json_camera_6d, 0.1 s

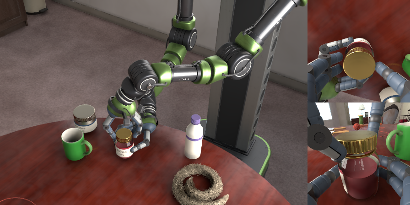R -97 145 1255, -56 62 -54, -82 -36 44, 53, tips 0 -34 144, 12 36 146, -12 36 146. L -99 102 1220, 1 77 64, -98 12 -13, 53, tips 0 36 145, 12 -35 147, -12 -35 147. Camera 950, 0 -77 -63
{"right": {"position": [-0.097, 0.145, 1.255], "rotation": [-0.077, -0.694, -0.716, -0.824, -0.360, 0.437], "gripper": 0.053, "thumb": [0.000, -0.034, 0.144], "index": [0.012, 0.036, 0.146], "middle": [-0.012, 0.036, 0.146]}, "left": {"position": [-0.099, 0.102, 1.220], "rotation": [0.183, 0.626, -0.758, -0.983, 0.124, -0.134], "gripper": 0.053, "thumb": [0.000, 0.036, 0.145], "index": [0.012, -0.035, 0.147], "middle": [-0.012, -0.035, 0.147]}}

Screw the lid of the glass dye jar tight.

{"right": {"position": [-0.097, 0.145, 1.256], "rotation": [-0.084, -0.696, -0.713, -0.810, -0.369, 0.455], "gripper": 0.039, "thumb": [0.000, -0.003, 0.134], "index": [0.012, 0.007, 0.138], "middle": [-0.012, 0.007, 0.138]}, "left": {"position": [-0.101, 0.101, 1.220], "rotation": [0.278, 0.613, -0.739, -0.961, 0.178, -0.214], "gripper": 0.050, "thumb": [0.000, 0.031, 0.145], "index": [0.012, -0.031, 0.146], "middle": [-0.012, -0.031, 0.147]}}
